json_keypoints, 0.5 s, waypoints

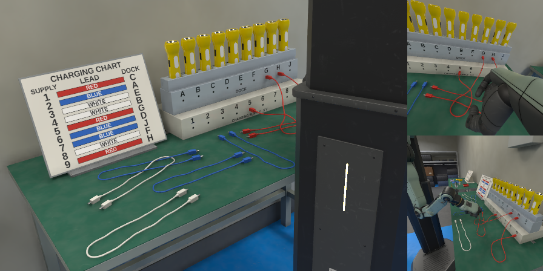R 335 354 126, -33 25 -91, 60 80 1, 12, tips 22 34 128, 23 79 130, 8 53 90, -14 48 79. Base. Camera -892 -285 599, 67 62 -40, 66 -75 -7
{"arm": {"points": [373.8, 323.9, 235.6, 324.8, 341.2, 126.2, 344.3, 367.2, 126.5], "thumb": [21.9, 34.2, 128.5], "index": [23.2, 78.7, 130.1], "middle": [8.3, 52.8, 89.8], "ring": [-13.7, 48.0, 79.5]}, "base": [0.0, 0.0, 0.000]}

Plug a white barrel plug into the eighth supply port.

{"arm": {"points": [298.6, 284.0, 168.8, 247.6, 268.3, 60.1, 247.9, 300.8, 60.1], "thumb": [22.0, 34.3, 128.3], "index": [23.2, 79.0, 130.1], "middle": [8.3, 52.5, 89.4], "ring": [-13.7, 48.7, 79.1]}, "base": [0.1, 0.0, 0.000]}
